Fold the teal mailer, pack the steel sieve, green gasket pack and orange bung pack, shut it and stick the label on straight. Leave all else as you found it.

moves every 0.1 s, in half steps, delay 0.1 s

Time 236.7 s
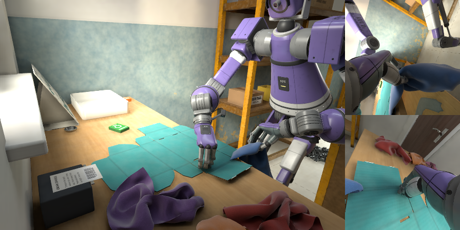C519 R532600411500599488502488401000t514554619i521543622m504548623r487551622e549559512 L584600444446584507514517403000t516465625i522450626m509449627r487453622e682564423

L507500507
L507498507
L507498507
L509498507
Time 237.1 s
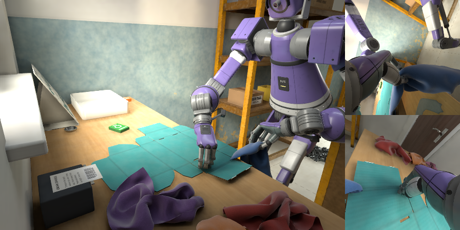C519 R532600411500599488502488401000t514554619i521543622m504548623r487551622e549559512 L585599446446584507514517403000t516465625i522450626m509449627r487452623e684563423

L509498509
L509498509
L510498511
L512498510
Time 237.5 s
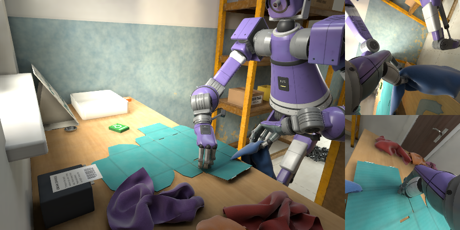C519 R532600411500599488502488401000t514554619i521542622m504547622r487551622e549559512 L586599447446584507514517403000t516465625i522451625m509449627r487451623e685563424

L512498510
L512498510
L512498510
L512498510
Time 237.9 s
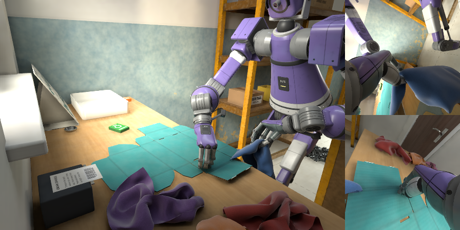C519 R532600411500599488502488401000t514554619i521542622m504547622r487551622e549559512 L588598449446584507514517403000t513466625i521452625m508450626r487453622e687562425

L512498510t506463483
Lm497511494
hold
hold
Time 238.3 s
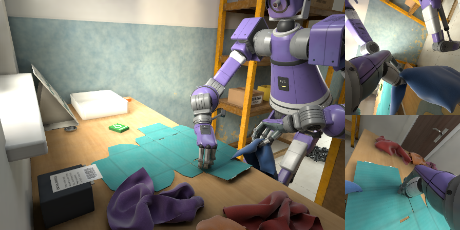C519 R532600411500599488502488401000t514554619i521542622m504547622r487551622e549559512 L589598450446584507514517403000t511467626i521453625m508452626r487453622e688561425

hold
hold
hold
hold
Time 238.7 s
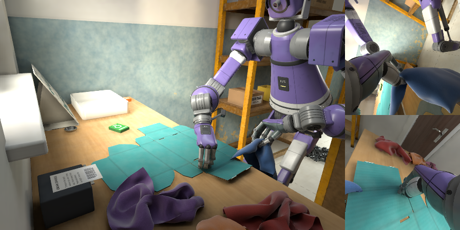C519 R532600411500599488502488401000t514554619i521542622m504547622r487551622e549559512 L589598450446584507514517403000t511467626i521453625m507452626r487453622e688561425

hold
hold
hold
hold
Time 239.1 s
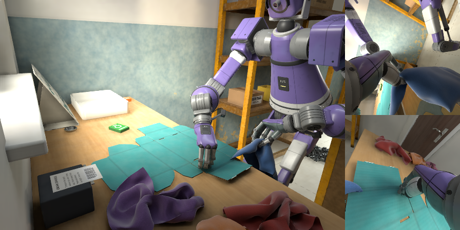C519 R532600411500599488502488401000t514554619i521542622m504547622r487551622e549559512 L589598450446584507514517403000t511467626i521453625m507452626r487453622e688561425

L477480481
R501540506504498499500t504516491i498492496 L451460459e445512468
R505526505506490499500t503508495i499496498m500498499r500502500 L448454451e442508466
R511506506508482499500t502496501i500504501m500503501r500503500 L457460458498500500500e453502471
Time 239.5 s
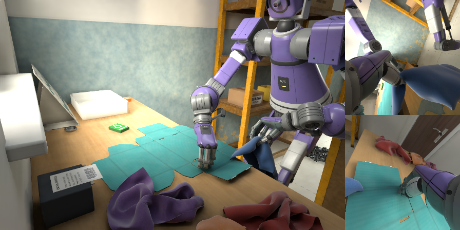C519 R532600411500599488503488401000t514554619i522542622m504548623r487551622e549558511 L583592445446584508514518403000t511466625i521453625m507451626r487453622e679563420

R519490507508476499500t501480505i500516503m500508501r500510500 L464460463498498498500
R523476505506470499500t501483506i500511503m500506502r500504500 L469462468496498499500
R519472503506466501500t501478506i500514503m500509501r500507500 L471464470494498499500
R514484502506466501500t501480507i500511504m500506502r500501500 L474466474494496499500
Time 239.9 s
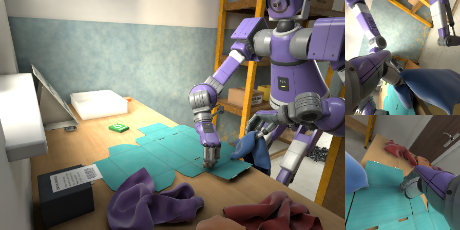C519 R535597412502600493522493403000t514555618i521547622m503553623r487558622e546554509 L575584437447585505515515402000t511466625i521453625m507451626r487453622e671562413

R514492502506466501500t501475507i501515503m500511502r500507500 L478466475494496499500
R515494504506464501500t501479507i501512504m500506502r500501500 L480468477493496497500
R515494506507466503500t502474507i501515503m500510502r500505500 L485470480491496497500
R517496505505468503500t502478508i500513505m500506503r500499500 L487472482490494498500
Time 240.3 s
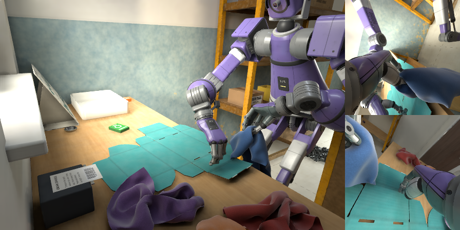C519 R538595413501600498547498412000t513555617i521547621m503555623r487562622e545550504 L571577431448586499518510402000t511466625i521453625m508451626r487453622e665560409

R520498509504472501500t502473508i500518505m500510503r500504500 L494474485489494496500
R524500514504480501500t502477508i500515505m500507503r500499500 L496478486489494496500
R538502523502488500500t502472507i500518504m500510502r500505500 L500484490490494498500
R548508533502494500500t502471508r500507500 L503490495492496499500
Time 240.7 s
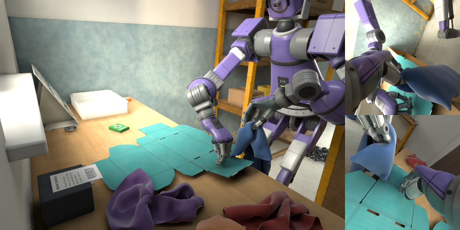C519 R543594416499600501562501422000t513554617i521548621m503556623r487564622e545550504 L569571428451587490522501402000t511466625i521453625m508451626r487453622e662557405

R542516534 L502494500496498499500
R532520525t503474507i500518505m501511502
R518518513t501491501i500510501
R507514507i500509501
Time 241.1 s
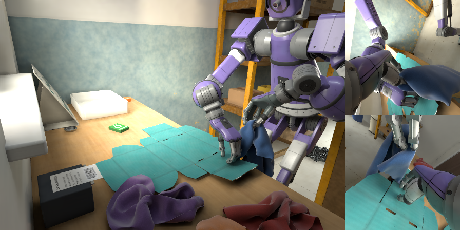C519 R552597422499600501563501422026t515525625i521565625m504568625r487571622e546555510 L570570427452587487524498403000t511466625i521453625m508450626r487453622e661557405

R503512504i500509501
Ri500508501
Ri501508501
Ri501508501
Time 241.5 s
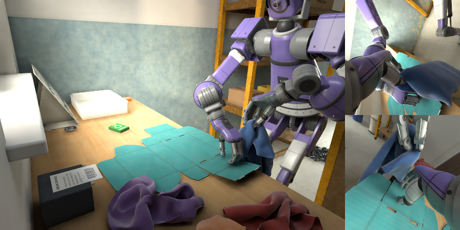C519 R552598422500600501563501422032t515523624i520569625m504571625r487572622e546556511 L570570427452587487524499403000t511466625i521453625m508451626r487453622e661557405

hold
hold
Ri500504501
Ri500501501
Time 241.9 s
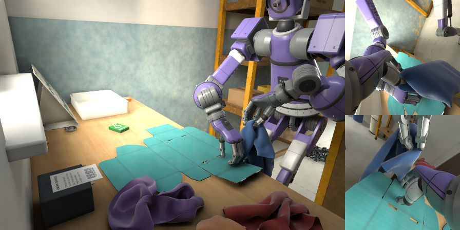C519 R552599423500600501563501422035t515523624i521575625m504571625r487572622e547556511 L570571427452587487524499403000t511466625i521453625m508450626r487453622e661557405

L502498502
Ri500500501
Ri500499500
Ri500498500
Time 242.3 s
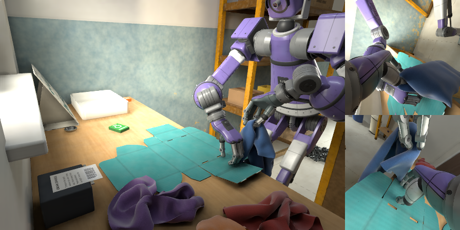C519 R552599423500600501563501422035t515523624i521574626m504571625r487572622e547556511 L570570428452587487523499403000t511466625i521453625m508450626r487453622e662557405

hold
Ri500498500
Ri500497500
Ri500497499
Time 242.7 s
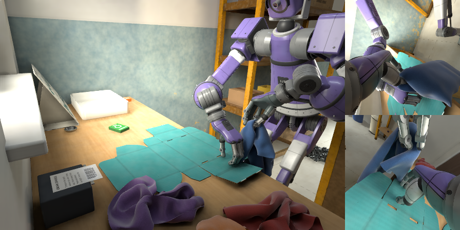C519 R552598423500600501563501422034t515523624i521572626m504571625r487572622e547556511 L570570428452587487524499403000t511466625i521453625m508450626r487453622e662557405

hold
hold
Ri500499500
hold
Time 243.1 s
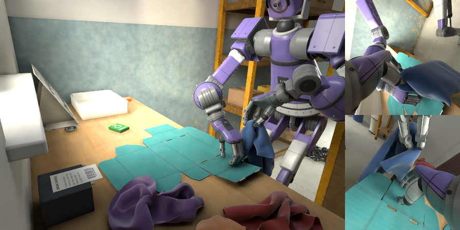C519 R552599423500600502563501422033t515523624i521570625m504571625r487572622e547556511 L570570428452587487523499403000t511466625i521453625m508450626r487453622e662557405

R496496499 L511512492
R491488495 L529532479
R499482480498502500500 L535538476
R518478457498506500500i500501500 L528530484498502500500
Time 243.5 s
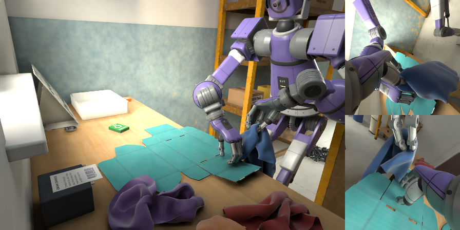C519 R551597421500600501563501422033t515523624i521570625m504571625r487572622e546555509 L575576424452587487523499403000t511466625i521453625m508451626r487453622e669556406

R525484454498508500500 L515516492
R521492466498506500500 L506506497500500500500
R519504489
R519512505
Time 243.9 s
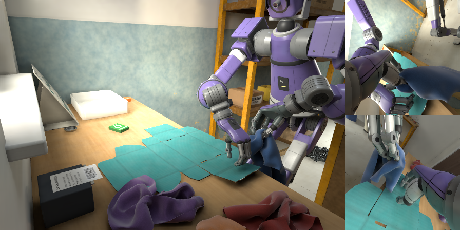C519 R556595414500600500559500420033t515523624i521571625m504571625r487572622e549554504 L577578423452587487523498403000t511466625i521453625m508451626r487453622e672555406

R514514512
hold
hold
hold
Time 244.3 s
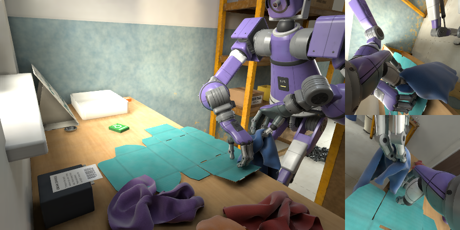C519 R558596415500600500559500420033t515523624i521571625m504571625r487572622e550555505 L577578423452587487523498403000t511466625i521453625m508451626r487453622e672555406

hold
hold
hold
hold
